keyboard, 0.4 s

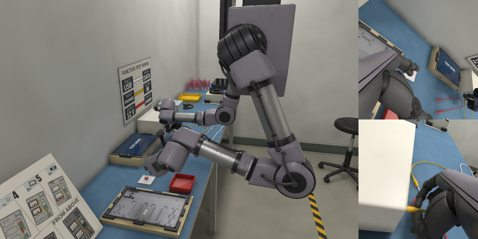R -70 602 1397, -23 97 9, 56 6 83, 0, tips 15 36 108, 21 54 110, 5 45 64, -12 42 57, -28 40 52. L -76 455 848, 23 23 95, 82 -57 -6, 96, tips 15 12 123, 26 -105 124, 5 -106 125, -16 -106 122, -40 -102 103. Base. Camera 1440, -1 35 94, 100 3 0

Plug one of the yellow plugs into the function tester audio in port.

R> a6 r2 w1 e4 thumb 3 13 -8 index 0 -12 -9 middle 0 0 -1 ring 0 1 -1 little 0 0 -1
